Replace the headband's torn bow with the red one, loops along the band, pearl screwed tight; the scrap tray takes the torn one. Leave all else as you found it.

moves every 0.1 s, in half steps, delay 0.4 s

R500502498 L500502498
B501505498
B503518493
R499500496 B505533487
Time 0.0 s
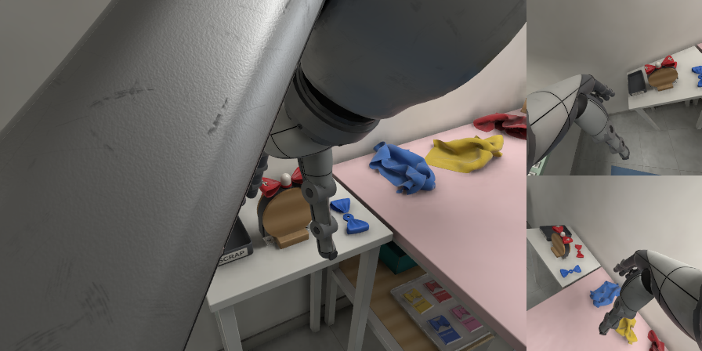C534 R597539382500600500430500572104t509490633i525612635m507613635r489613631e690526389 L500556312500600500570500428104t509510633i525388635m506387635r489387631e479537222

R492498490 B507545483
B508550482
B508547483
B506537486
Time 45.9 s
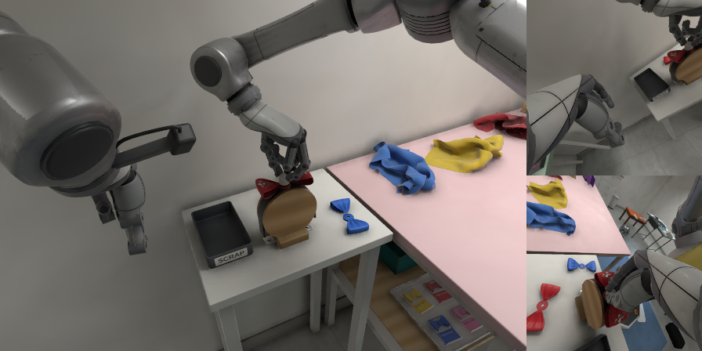C534 R503588380499600500600501490004t517538634i525553633m506564634r489545561e554510359 L453571325500600500540500408019t516474623i517424623m507453580r489457572e396542246

R502504492500386498500t500519493e553468502
R502504492500386498500t499518494e566472508
R502504492500388498500t499517494m500489496e583484516
R502504492500388500500t499516494m499488495e597498525
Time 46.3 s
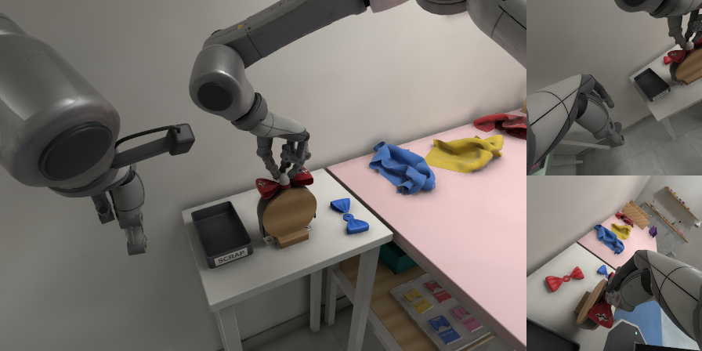C534 R502588380499600500582500557004t517539634i525553634m507564634r489547560e558500355 L453571325500600500540500408019t516474623i517424623m507453580r489457572e396542246

R502502492500388500500t498515494e610508530
R502504492500388500500t498515494e617522536
R502504492500386502500t498515494e623540537
R501502494500394502500t498511496i500499500m500491496e617550536
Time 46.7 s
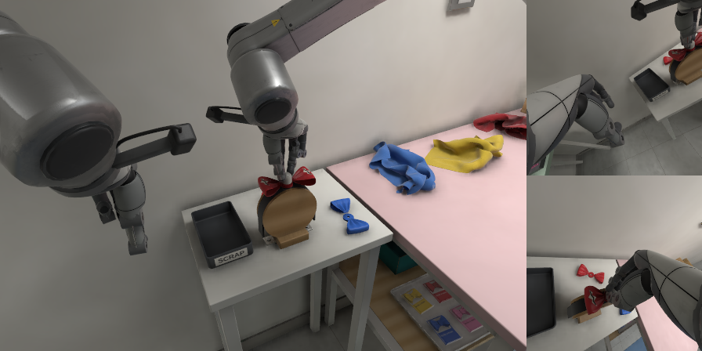C534 R503588379500600500516500599003t517540633i525554634m507565635r489547560e573494356 L453571325500600500540500408019t516474623i517424623m507453580r489457572e396542246

R501502496501432502500t499504499i499500500m500497499
R500502498500472502500t500499500i500501500m500501500
hold
Ri501502500m500501500
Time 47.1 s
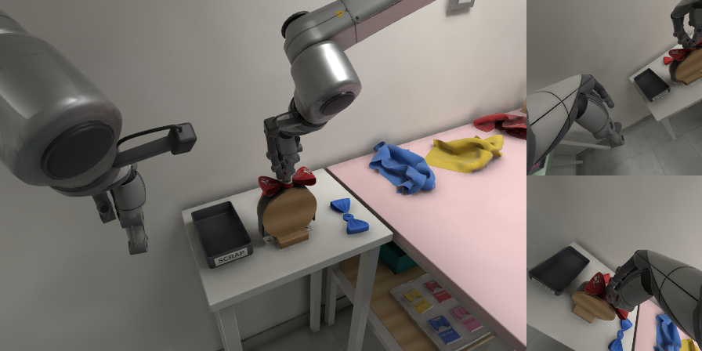C534 R503588378501600501441500581003t517540633i525553634m505565635r489547560e595498361 L453571325500600500540500408019t516474623i517424623m507453580r489457572e396542246

Rt500500499m500501500
Rt500498500i500504500m500503500
R499502496t499493500i500510501m501507500r500499503
Rt498491501i501514501r500497506
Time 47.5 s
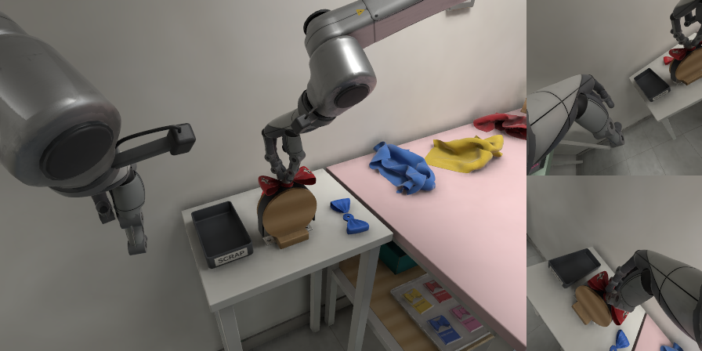C534 R503588378500600501432500573006t517538633i525555634m505567635r489547560e599500362 L453571325500600500540500408019t516474623i517424623m507453580r489457572e396542246

Rt499494501i501511501m501503500r500497507
R499500496500504500500t500498501i500506501m501499500r500498507
R501494496500516500500m500497500
R502490499500534500500t500501500m500498500
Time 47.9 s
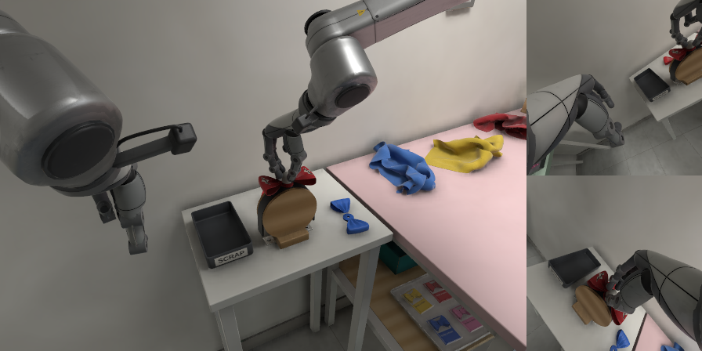C534 R503588379500600500432500573020t516532633i525564634m506573635r489545563e599500362 L453571325500600500540500408019t516474623i517424623m507453580r489457572e396542246

R500492498500564500500r500500501
R499498496500592500500e413478484
R497500495500606498500
R497500495502610499500r500500501
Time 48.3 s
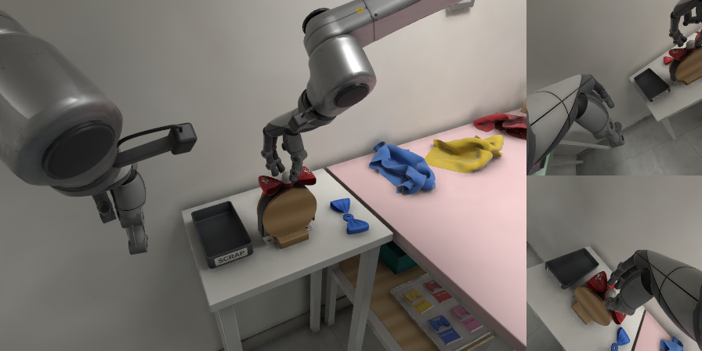C534 R504587379500600500441500581024t515530634i525570635m507571635r489543570e597498361 L453571325500600500540500408019t516474623i517424623m507453580r489457572e396542246

R499502496502610499500e398510488
R499502496500610498500
R499502496500610498500
R499502496500608498500
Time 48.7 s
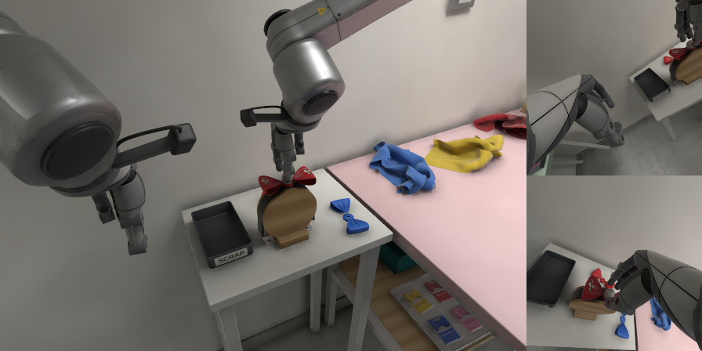C534 R504586379499600500517500598024t515531634i525570635m507571635r489543571e578493357 L453571325500600500540500408019t516474623i517424623m507453580r489457572e396542246

R499502498500608500500e442550511
R499502498498610500500
R499502496498608500500
R499504496498608500500
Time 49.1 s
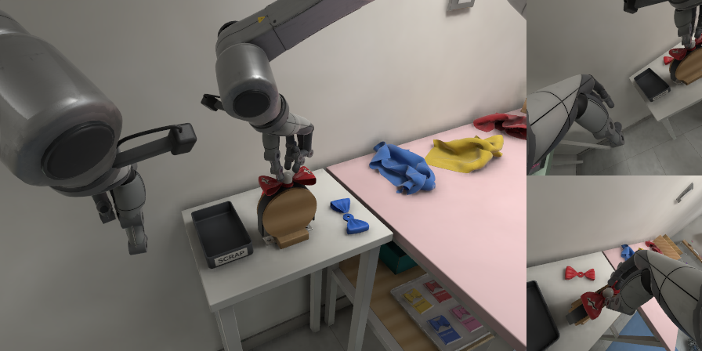C534 R504586379499600501582500558024t515531634i525570635m507571635r489543572e561497355 L453571325500600500540500408019t516474623i517424623m507453580r489457572e396542246

R499504496500608500500e493562531
R501502496500610502500
R501500496500610502500e521546534
R500502498498608501500
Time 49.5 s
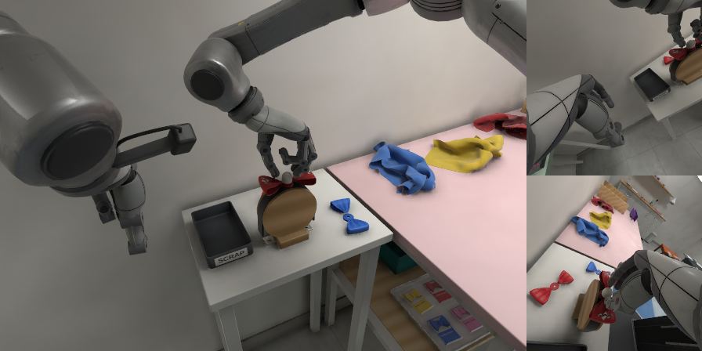C534 R504586379500600501600500493024t515531634i525570635m507571635r489543572e554507358 L453571325500600500540500408019t516474623i517424623m507453580r489457572e396542246

R499502498500608502500
R500504498500606502500t500501500i500499500m500499500
R501508496498584501500t501504500i500495500m500496500
R501512496497554503500m500496500
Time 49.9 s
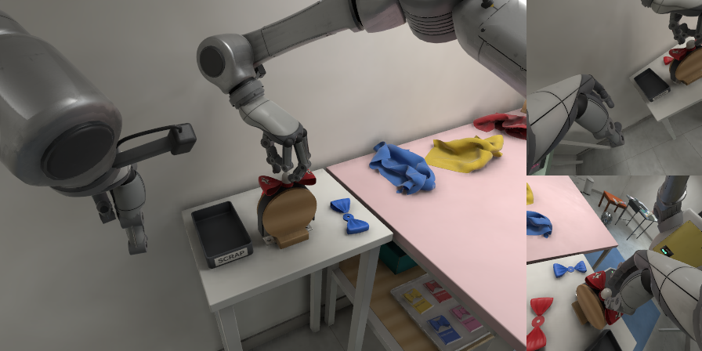C534 R503586379500600501566501425024t515531634i525570635m507571635r489543572e558513363 L453571325500600500540500408019t516474623i517424623m507453580r489457572e396542246

R499510496500526502500t501504500i500495500m500496500
Rt500499500i500495500m500496500
Ri500495500m500496500
R501502496500500502500i500499500m500495500
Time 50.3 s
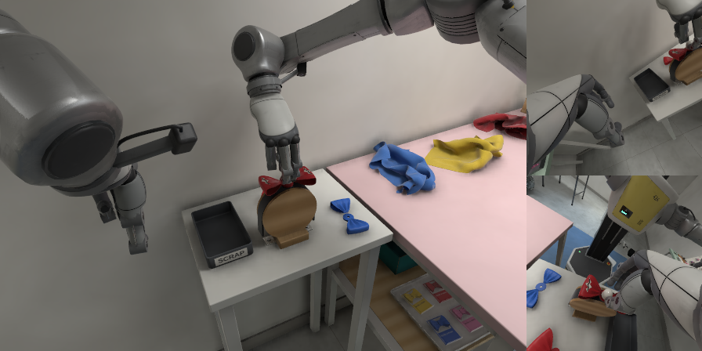C534 R504588379500600501511501401016t516534634i525566635m507567635r489543572e570514367 L453571325500600500540500408019t516474623i517424623m507453580r489457572e396542246

Ri500501500m500495500
Rm500495500
Rm500495500
R499500496m500495500
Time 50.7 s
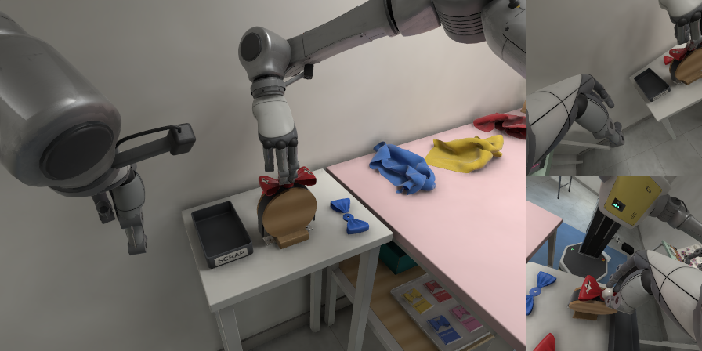C534 R503588379500600501509501400014t516532634i526562636m507563635r489543572e571514368 L453571325500600500540500408019t516474623i517424623m507453580r489457572e396542246

Rt501506499i499496499m500499499r500500499
R499500496500492500500t501511498i499494498m500498498r500500497e481514502
R500502498500454500500t501510497e452520495
R501502496500412500500t501510497i499494498m500498498r500500497
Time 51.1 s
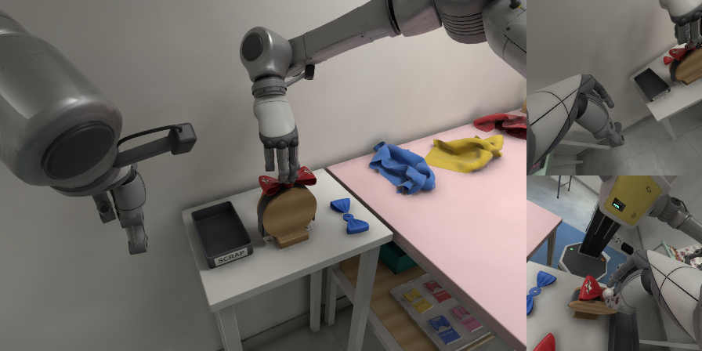C534 R504588379500600500509500400012t515532634i526564636m507557636r489543572e571514368 L453571325500600500540500408019t516474623i517424623m507453580r489457572e396542246

R499502496502390499500t500511496i499492497m500497498r500500497
R499500496503384497500t500512496i498491497m500496498r500500497
R500500498503384497500t500513496i498489496r500500497e441492472
R500502498500384498500t500514496i497488496m499494498r500501497
